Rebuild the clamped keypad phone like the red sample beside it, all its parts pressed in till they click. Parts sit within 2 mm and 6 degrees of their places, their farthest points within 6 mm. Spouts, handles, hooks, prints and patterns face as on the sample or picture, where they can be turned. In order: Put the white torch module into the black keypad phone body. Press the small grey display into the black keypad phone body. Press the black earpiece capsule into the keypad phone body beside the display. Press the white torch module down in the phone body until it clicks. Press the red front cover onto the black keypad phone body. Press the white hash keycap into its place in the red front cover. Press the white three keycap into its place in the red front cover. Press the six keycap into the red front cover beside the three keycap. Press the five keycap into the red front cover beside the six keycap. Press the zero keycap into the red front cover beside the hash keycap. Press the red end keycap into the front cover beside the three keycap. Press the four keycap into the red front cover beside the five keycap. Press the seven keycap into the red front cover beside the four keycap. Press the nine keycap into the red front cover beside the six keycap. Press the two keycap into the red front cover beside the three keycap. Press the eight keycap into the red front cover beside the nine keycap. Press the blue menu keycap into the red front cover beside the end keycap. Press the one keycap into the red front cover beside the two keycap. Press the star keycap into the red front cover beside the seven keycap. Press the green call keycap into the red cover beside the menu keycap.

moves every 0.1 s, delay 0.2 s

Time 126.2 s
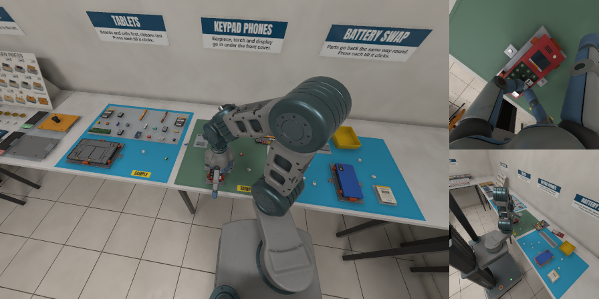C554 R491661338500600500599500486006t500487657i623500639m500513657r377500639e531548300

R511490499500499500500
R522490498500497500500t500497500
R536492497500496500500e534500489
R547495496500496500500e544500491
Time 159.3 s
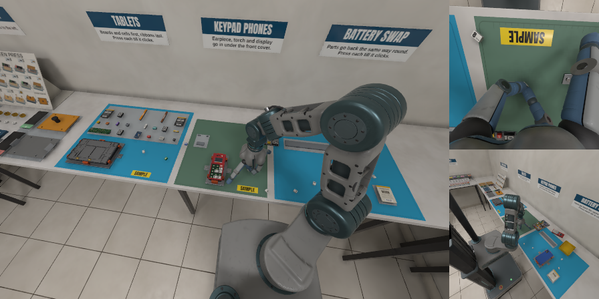C554 R525668345500600500437500577000t500493657i623500639m500508658r377500639e556553304

Ri493500505r507500505
Ri493500505r507500505
Ri493500505r507500505
Ri493500505r507500505
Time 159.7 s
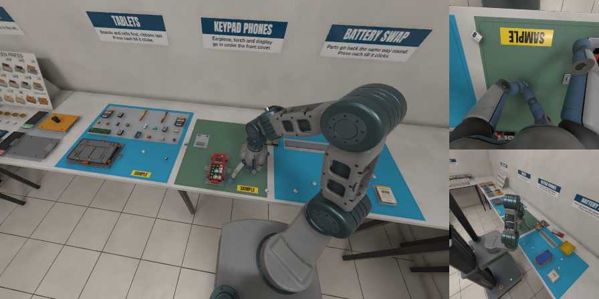C554 R525668345500600500437500577000t500493657i614500646m500508658r386500646e556553304

Ri493500504r507500505
R500497500i493500504r504500503
R499491500500499500500i492500504r501500500
R491476499500494500500i493500504m500470478r497500498
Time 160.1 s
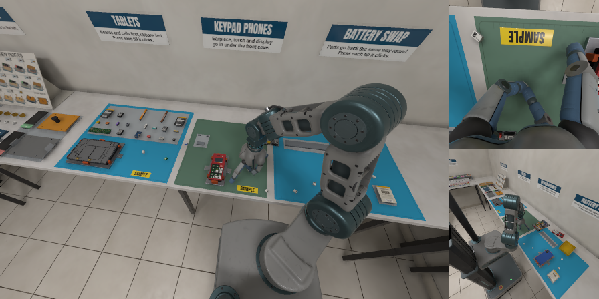C554 R525668345500600500437500577000t500493657i606500652m500508658r394500652e556553304

R481465497500489500500
R469471496500484500500
R460485495500482499500
R456495495500480499500
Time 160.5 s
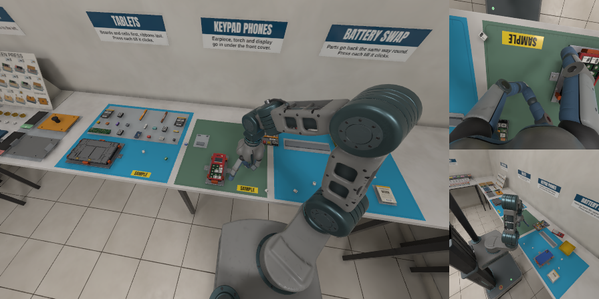C554 R519657345499600500429499570000t500493657i598500656m500508658r392500651e558551300

R456499494500480500500
R457501494500480501500
R457502494500480501500
R460504495500480500500e475509510
